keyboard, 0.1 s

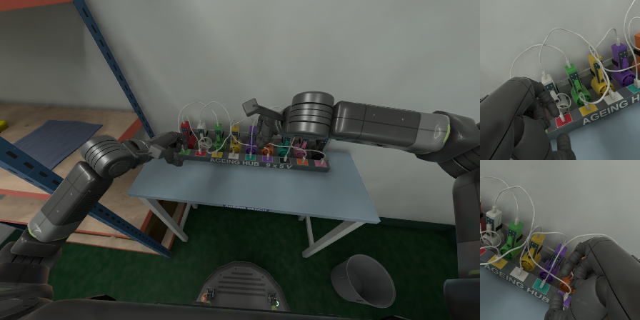R 54 331 371, -29 95 14, 2 -14 99, 13, tips 18 28 106, 17 67 108, 6 44 75, -10 40 66, -22 39 60. L -184 396 365, 34 91 22, -11 27 -96, 13, tips 18 -27 106, 18 -67 107, 7 -43 75, -10 -40 66, -21 -39 59. Base. Camera 579, 0 76 65, 100 0 0

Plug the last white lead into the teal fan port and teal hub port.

R> d17 f6 s7 i1
